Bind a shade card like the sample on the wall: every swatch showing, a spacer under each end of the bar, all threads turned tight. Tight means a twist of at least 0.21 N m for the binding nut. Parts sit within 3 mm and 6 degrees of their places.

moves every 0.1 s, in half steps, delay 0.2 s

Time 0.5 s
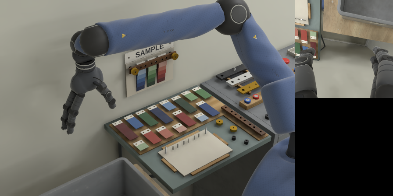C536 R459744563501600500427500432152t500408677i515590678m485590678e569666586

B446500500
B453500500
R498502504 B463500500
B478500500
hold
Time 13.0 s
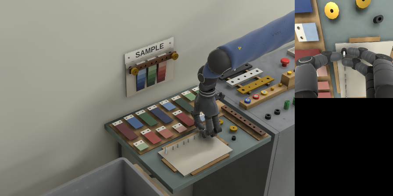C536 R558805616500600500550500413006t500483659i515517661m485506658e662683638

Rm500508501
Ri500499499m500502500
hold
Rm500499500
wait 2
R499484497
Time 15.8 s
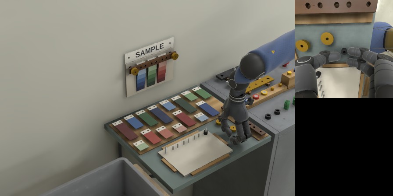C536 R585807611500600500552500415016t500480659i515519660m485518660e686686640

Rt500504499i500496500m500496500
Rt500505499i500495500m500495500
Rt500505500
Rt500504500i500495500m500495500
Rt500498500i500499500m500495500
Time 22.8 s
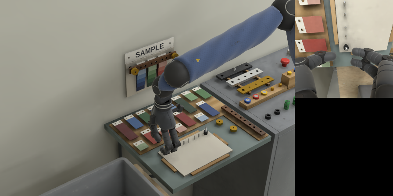C536 R516797589500600500548500412037t500469658i515529660m485529660e621678618

R432502560501568498500e445534499
R433500558502572501500e445536497
R435500559504574502500e445542499
R435506559502574501500e440548499
R436510557502572501500e438546494
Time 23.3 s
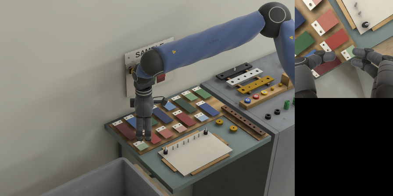C536 R499795605501600499491499400039t500469658i515529660m485530660e608686618

R441516551502568501500e443532480
R452518543504562502500e448530483
R466514528504550502500e461532494
R478510518502538501500
R489506508502522501500
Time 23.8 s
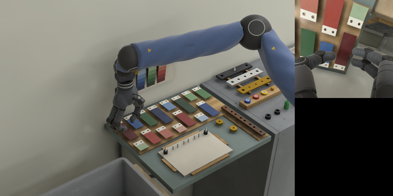C536 R482799620501600499432500427039t500469658i515529660m485530660e593696615

hold
hold
hold
hold
R500510496
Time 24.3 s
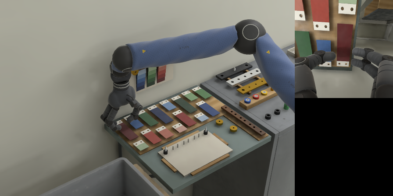C536 R479801623500600500419500441039t500469658i515529660m485530660e590699615

R503522495
R502524496
R502518496
R500510496
hold
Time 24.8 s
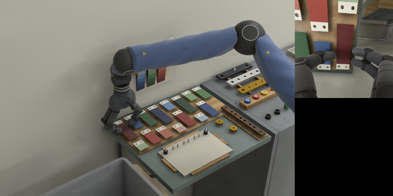C536 R480804623500600500419500441039t500469658i515529660m485530660e590701617

hold
Rt500506501i500496500m500496501
Ri500495500
Ri500495500m500495500
Rt500500499i500499499m500499499
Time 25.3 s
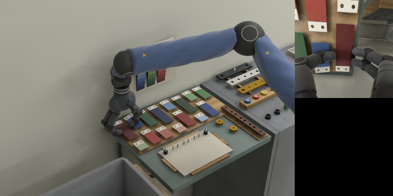C536 R480806623500600500419500441037t500470658i515529660m485529660e590702617

Rt500502498i500498499m500498499
Rm500498499
hold
Rt500503499i500498499
hold
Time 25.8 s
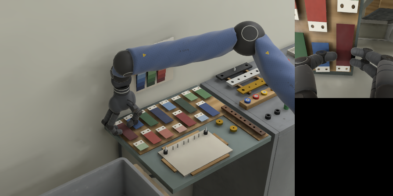C536 R480806623500600500419500441032t500472658i515526660m485527660e590702617

hold
hold
R501484498
R504466496
R521446490e518464487
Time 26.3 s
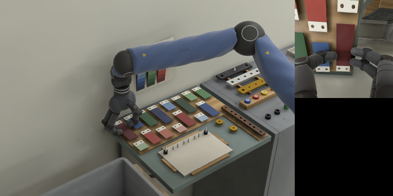C536 R480806623500600500419500441032t500472658i515526660m485527660e590702617

R544440484e541442485
R574456477e566446511
R598484471e583468539
R604500471e587482550
R605504470e586490547
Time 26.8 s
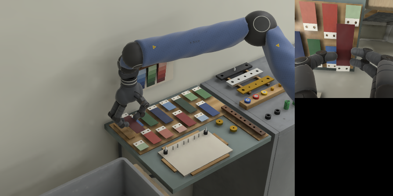C536 R492794619500600501419500441032t500472658i515526660m485527660e606689619

R604500467e583492544
R605500465e581494539
R604500467e580496536
R605502470e580498533
R605502470e580500531
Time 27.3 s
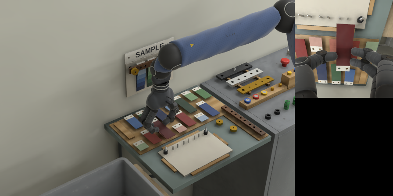C536 R518795612499600501419500441032t500472658i515526660m485527660e627686629

R603500469e580502527
R598500469e576502522
R586500471e566504520
R564500479e549506513
R543500486
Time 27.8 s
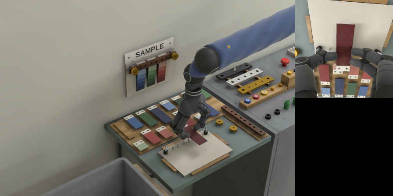C536 R546796604499600501419500441032t500472658i515526660m485527660e650684636

R520500492
R504498496
hold
hold
R503508499
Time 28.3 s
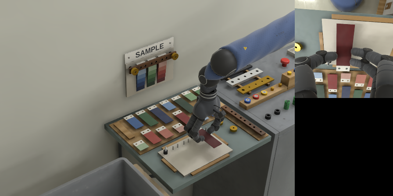C536 R557796601500600500419500441032t500472658i515526660m485527660e658685638

R504518500
R503524499
R501524498
R499520497
R499516497
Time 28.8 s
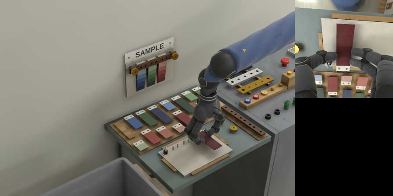C536 R557800602500600500419500441032t500472658i515526660m485527660e658687640

R500516496
R502516496t500502499i500498500e497506505
R501510498t500501500i500499500m500499500
Rt500499500i500501500m500501500
R499498497t500497500i500503500m500502500
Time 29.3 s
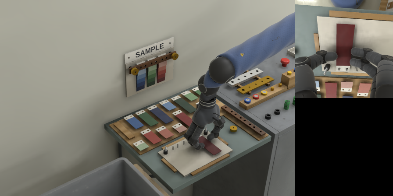C536 R557806602500600500419500441032t500472658i515526660m485527660e656689641

Rm500503500
hold
hold
R499482497
R498466499
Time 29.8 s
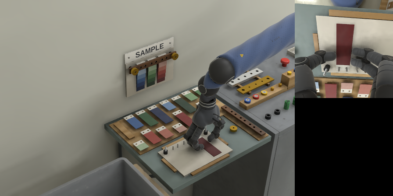C536 R557806602500600500419500441037t500470659i515529660m485529660e656689641

R489448508
R477442524
R456458547e483486485
R438484565e462498490
R430498572e450508497
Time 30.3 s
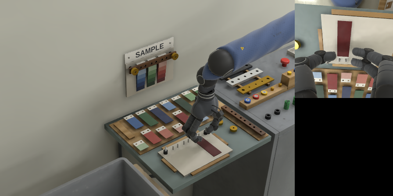C536 R554795606500600500419500441038t500469659i515529660m485530660e656685638

R429502574e447512498
R432500573e446512495
R432502573e443514494
R431504575e440514495
R432506573e436518493
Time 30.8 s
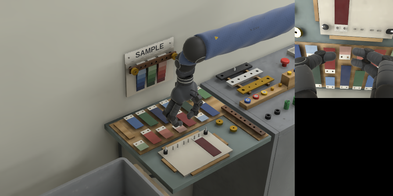C536 R536795624501600499419500441038t500469659i515529660m485530660e644687637

R437514567e437524495
R446520558e443526498
R459518542e457522501
R474514525
R488506510
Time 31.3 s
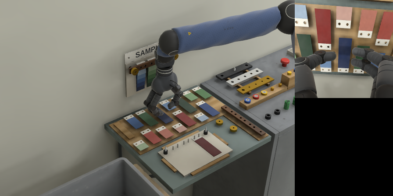C536 R519798644501600499419500441038t500469659i515529660m485530660e628691634

R497502501
hold
hold
R500512496
R500524496
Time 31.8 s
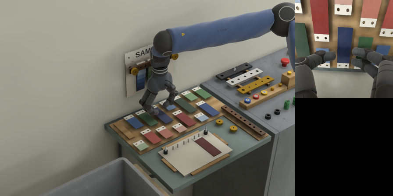C536 R515800648500600500419500441038t500469659i515529660m485530660e624693634

R500524496
R499516497
hold
R502502496
Rt500506500i500496500m500496500
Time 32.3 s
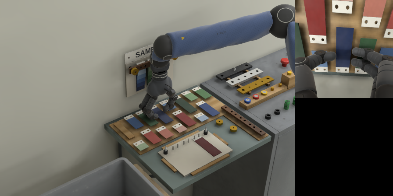C536 R515805647500600500419500441038t500469659i515529660m485530660e624696636

Ri500495500m500495500
Ri500495500m500495500
Rt500500499i500499499m500499499
Rt500502498i500498498m500498498
Rm500499499
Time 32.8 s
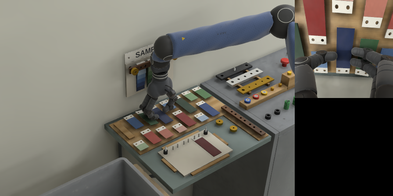C536 R515806647500600500419500441033t500472659i515527661m485527661e624696637

Rt500503499i500498500
hold
hold
R499484497
R500466496
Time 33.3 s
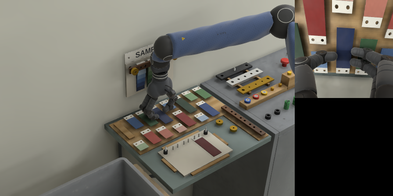C536 R515806647500600500419500441032t500472658i515527660m485527659e624696637

R506446479e507474481
R513438455e515466479
R523454427e522472487
R531484406e525486499
R535500399e522494504
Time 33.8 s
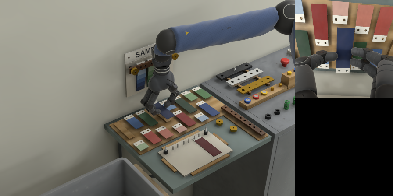C536 R517795641500600500419500441032t500473658i515527660m485527660e627690633

R533502398e520496505
R534500396e516496504
R535502394e513496502
R535502394e506498501
R534502396e503498499
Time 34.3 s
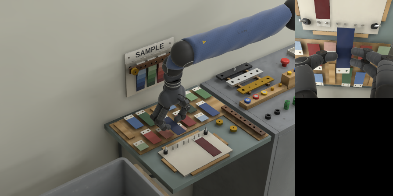C536 R527795614500600501419500441032t500473658i515527660m485527660e634686633

R531502402e499498497
R529502411e496500498
R522500433
R513500455
R505500476
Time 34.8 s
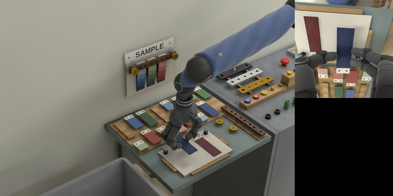C536 R536796589500600501419500441032t500473658i515527660m485527660e635684631

hold
hold
hold
R502508496
R504520497
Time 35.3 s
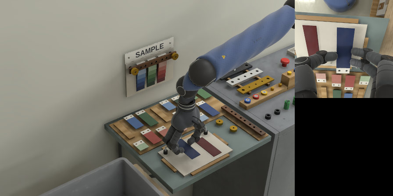C536 R537796585500600500419500441032t500473658i515527660m485527660e635684631

R501526498
R501526498
R501522498i500497498m500498499
R499518497e496508504
R499516497
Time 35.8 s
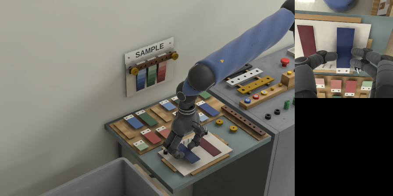C536 R538802585500600500419500441032t500473658i515527660m485527660e633687633

R500514496i500498499m500498500
R501508498t500501500i500499500m500499500
R501502498t500499500i500501500m500501500
Rt500498500i500502500m500503500
Rt500497500i500503500
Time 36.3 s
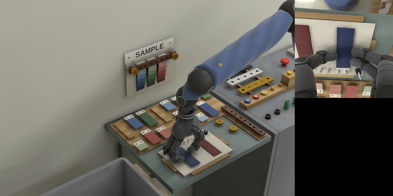C536 R538806585500600500419500441032t500473658i515527660m485527660e632689634

Ri500502500m500501500
R499498497
R499496497t500499500
R499482497
R500464500m500501500
R502446519
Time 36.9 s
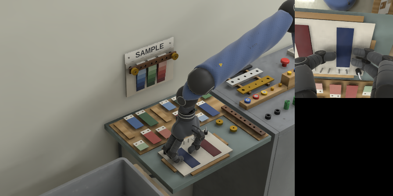C536 R538806585500600500419500441037t500470658i515529660m485529660e632689634

R503440544e537478494
R503460575e538488504
R503486597e534506517
R504500607e531514522
R505502610e526514520
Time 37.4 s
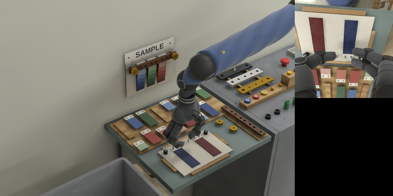C536 R538794595500600500419500441038t500469658i515529660m485530660e640684633

R504500607e522512518
R504500607e517512515
R504500607e513512513
R504500607e507512513
R504502607e504514511
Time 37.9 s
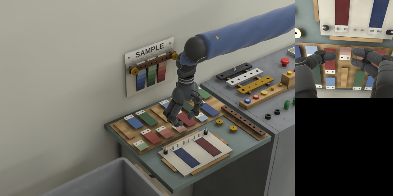C536 R539795625500600499419499441038t500469658i515529660m485530660e647688638

R503504606e499516511
R504512600e494518513
R503518589
R504520564
R502514541
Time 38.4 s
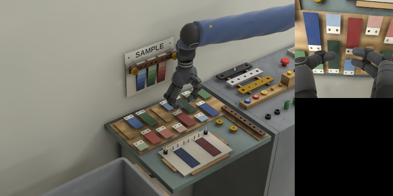C536 R540797658500600499419499441038t500469658i515529660m485530660e648692642

R500506518
hold
hold
hold
R499510497
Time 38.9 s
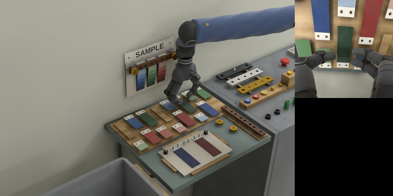C536 R540800666500600499419500441038t500469658i515529660m485530660e648694643

R499522497
R499524497
R499516497
R502508496
hold
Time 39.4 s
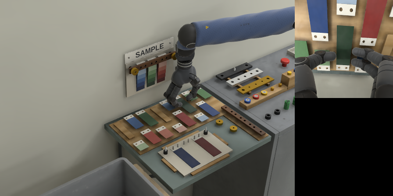C536 R540804666500600500419500441038t500469658i515529660m485530660e647696645

R499498497
hold
Rt500505500i500495500m500495500
hold
Ri500495500m500495500
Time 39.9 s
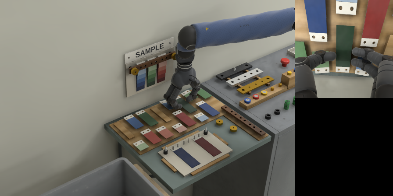C536 R540806666500600500419500441038t500469658i515529660m485530660e647697645

Rt500499500i500499500m500499500
Rt500502498i500498499m500498499
Rm500499499
Rt500503499i500497499m500498499
hold
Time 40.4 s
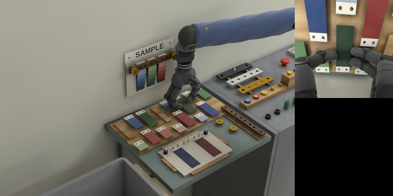C536 R540806666500600500419500441032t500472659i515526660m485526660e647697645

hold
R501484498
R501468494e498486490
R502448479e502474483
R503440459e505472480
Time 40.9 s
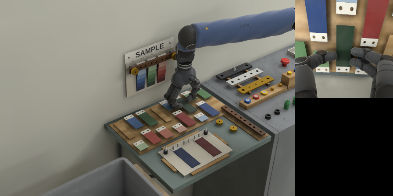C536 R540805666500600500419500441032t500472658i515526660m485526660e647696645

R505458433e512480486
R507482410e513488493
R510496400e510494498
R509498397e507496499
R508500394e504496497
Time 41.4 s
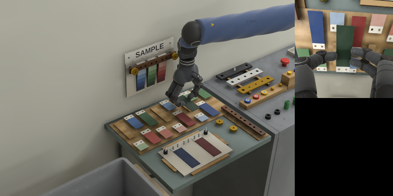C536 R541795652500600500419500441032t500472658i515526660m485526660e651689640

R508500394e499498497
R508500394e496498498
R509502397e493498496
R509502397e488498496
R508500399e485498495
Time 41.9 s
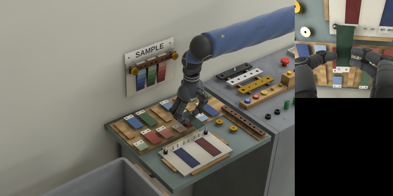C536 R544795624500600501419500441032t500472658i515526660m485526660e652687639

R506500403e483498494
R505500413e483498494
R504500435
R504498457
R502498479
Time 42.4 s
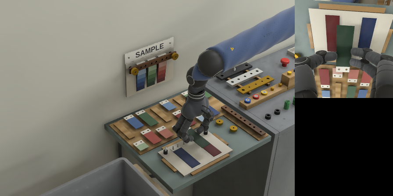C536 R547796599500600501419501441032t500472658i515526660m485526660e648684636

hold
hold
hold
R499510497
R501520498
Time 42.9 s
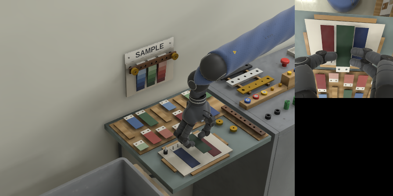C536 R547796593500600500419500441032t500472658i515526660m485526660e646684635

R501526498
R499524497
R499520497
R499514497
R499512497
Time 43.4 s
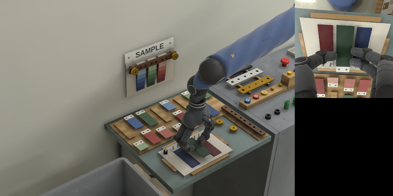C536 R547801593500600500419500441032t500472658i515526660m485526660e645687637

R499512497i500498499m500499500e496504503
R502508496t500501500i500499500
R502502496t500499500i500501500m500501500
Rt500497500i500502500m500502500
Ri500503500m500503500
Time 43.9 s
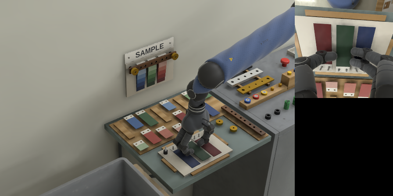C536 R547805593500600500419500441032t500472658i515526660m485526660e643688638

hold
hold
R499484497i500501500
R500468500
R498452513
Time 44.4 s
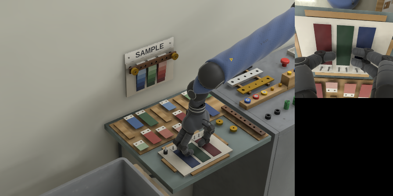C536 R547806593500600500419500441037t500469659i515529660m485529660e643689638

R495444529
R490460555e522490496
R488484581e516502504
R487500594e510512512
R486502596e504514513
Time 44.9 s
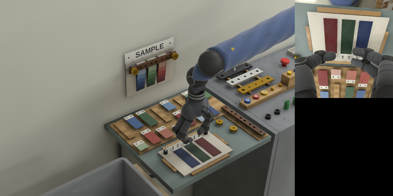C536 R546795601500600500419500441038t500469658i515529660m485529660e649685636

R487504594e502514514
R486506591e498516513
R487514583e494518513
R491520572e491520513
R492516552e492516512
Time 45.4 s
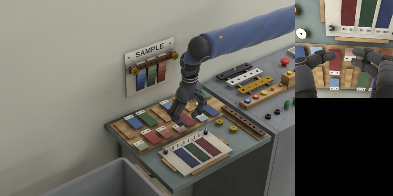C536 R542796627500600499419499441038t500469658i515529660m485529660e650688639

R496512531
R498506513
hold
hold
hold
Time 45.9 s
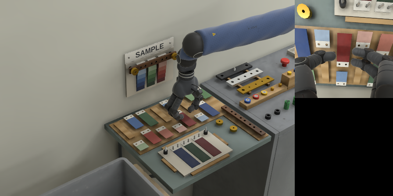C536 R540800640500600499419500441038t500469658i515529660m485529660e649691642

R499510497
R499524497
R499524497
R499516497
R500508496
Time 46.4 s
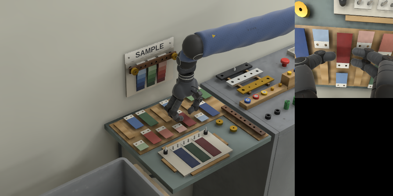C536 R540803640500600500419500441038t500469658i515529660m485529660e648693643

hold
hold
Rt500505500i500496500m500496500
Ri500495500m500495500
R501498498t500505500i500495500
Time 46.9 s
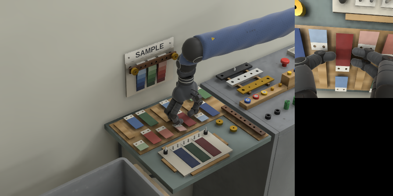C536 R540806640500600500419500441038t500469658i515529660m485529660e648694644

Rt500499500i500499500m500499500
Rt500502498i500498498m500499499
hold
R499500497t500503499i500497499m500498499
hold
